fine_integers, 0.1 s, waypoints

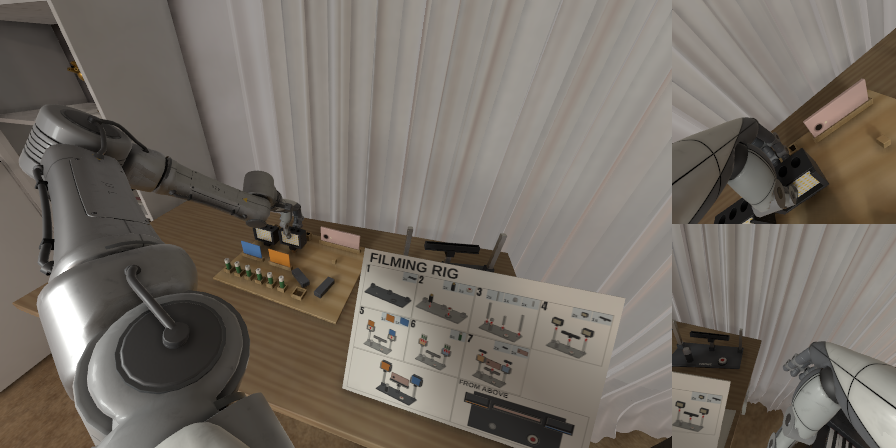R 649 -146 320, -10 28 -95, 98 21 -4, 104, tips 9 -10 133, 25 112 135, 7 113 135, -11 113 131. L 504 686 91, 0 0 -100, -92 -40 0, 28, tips 15 -28 134, 26 -72 135, 6 -72 135, -12 -47 60. Base. Head 46 33. Camera 122 71 586, 58 61 -55, 72 -69 0
64864,-14648,32032,-18090,-22358,-2282,10370,876,-998,13307,2489,11226,13491,652,11269,13534,-1137,11309,13134,50415,68645,9139,26265,-17206,12,2774,1490,-2806,13371,2576,-7205,13500,643,-7195,13515,-1151,-4667,6017,0,0,0,8092,5718

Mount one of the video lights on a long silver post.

64893,-14688,32008,-18092,-22359,-2286,10370,877,-993,13308,2491,11222,13493,654,11266,13535,-1140,11305,13136,50425,68615,10747,26344,-17179,24,1340,1669,-4879,12778,2457,-6243,13234,602,-6126,13134,-1154,-4674,6020,3,3,3,8032,5714
